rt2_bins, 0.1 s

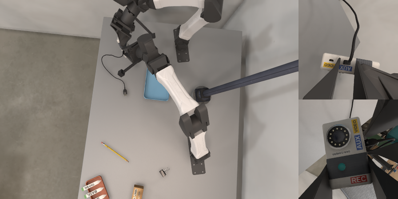R 368 -282 1006, 63 38 -68, 14 80 58, 60. L 370 -229 1009, 46 -61 -65, 26 -61 75, 26. Camera 306 118 1845, -3 -13 -99, -99 11 2

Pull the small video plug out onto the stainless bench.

0 128 128 128 128 128 128 87 129 129 128 128 128 129 166
